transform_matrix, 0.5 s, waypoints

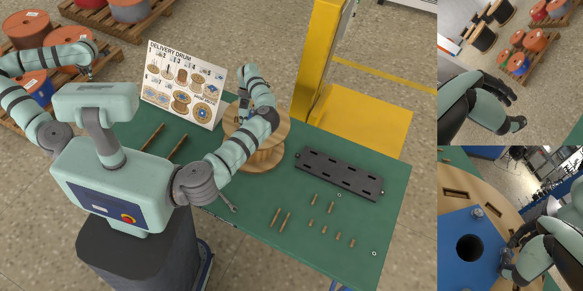R 478 -248 196, 1 -1 -100, -100 -5 -1, 3, tips 15 29 90, 16 50 92, 6 38 53. L 398 377 348, 0 0 -100, -41 -91 0, 27, tips 13 -20 104, 18 -59 105, 3 -59 105. Base. Camera -380 -450 1289, 54 20 -82, 33 -95 -1
right matrix: 0.052 -0.999 0.007 0.478 -0.999 -0.052 -0.006 -0.248 0.006 -0.007 -1.000 0.196; gripper: 0.003; thumb: 0.015 0.029 0.090; index: 0.016 0.050 0.092; middle: 0.006 0.038 0.053
left matrix: 0.913 -0.409 0.004 0.398 -0.409 -0.913 -0.002 0.377 0.004 0.000 -1.000 0.348; gripper: 0.027; thumb: 0.013 -0.020 0.104; index: 0.018 -0.059 0.105; middle: 0.003 -0.059 0.105
base: 0.000 0.000 0.000

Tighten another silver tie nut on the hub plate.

right matrix: -0.598 -0.802 0.007 0.480 -0.802 0.598 -0.003 -0.249 -0.002 -0.007 -1.000 0.195; gripper: 0.000; thumb: 0.015 0.033 0.088; index: 0.017 0.041 0.087
left matrix: 0.913 -0.409 0.003 0.398 -0.409 -0.913 -0.002 0.376 0.003 0.000 -1.000 0.348
